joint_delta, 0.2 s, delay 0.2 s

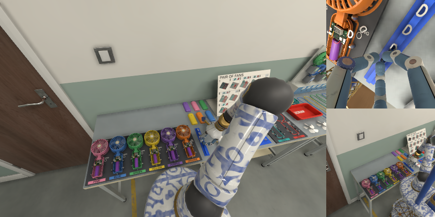R joints 51 32 7 118 19 45 34, 367 -188 30, 3 38 -93, -6 -92 -38, 8, tips 0 -11 146, 11 5 146, -11 6 146. Torso joints 503. Base. Camera 41 134 730, 67 -14 -73, -20 -98 0

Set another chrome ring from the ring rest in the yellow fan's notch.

R498482499503500514505492t500500500i497499499m504499499 B500500500
